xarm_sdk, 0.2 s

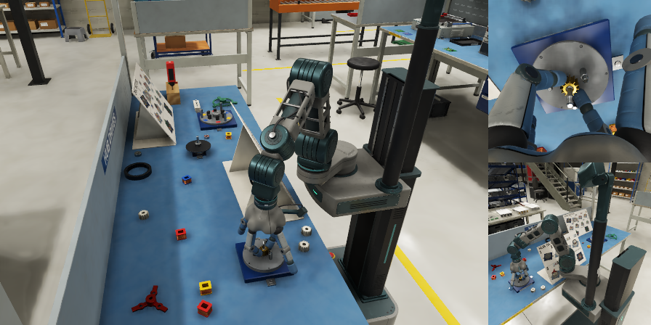R 429 341 911, 0 0 -100, 87 50 0, 20, tips 0 -19 157, 109 0 150, 0 19 156, -97 0 156. Base. Camera 637 1058 1656, -18 -83 -53, -98 21 0
arm.set_servo_cartesian([429.0, 341.2, 911.1, 180.0, -0.1, 119.8])
arm.set_gripper_position(103)
arm.move_thumb(0.0, -19.1, 156.6)
arm.move_index(109.2, 0.0, 150.2)
arm.move_middle(0.0, 19.4, 156.4)
arm.move_ring(-96.9, 0.0, 155.7)
base.move(0.0, 0.0, 0.0)

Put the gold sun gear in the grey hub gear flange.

arm.set_servo_cartesian([428.7, 340.8, 910.9, 180.1, -0.1, 119.8])
arm.set_gripper_position(132)
arm.move_thumb(0.0, -22.5, 157.0)
arm.move_index(109.5, 0.0, 149.9)
arm.move_middle(0.0, 23.0, 156.8)
arm.move_ring(-97.0, 0.0, 155.6)
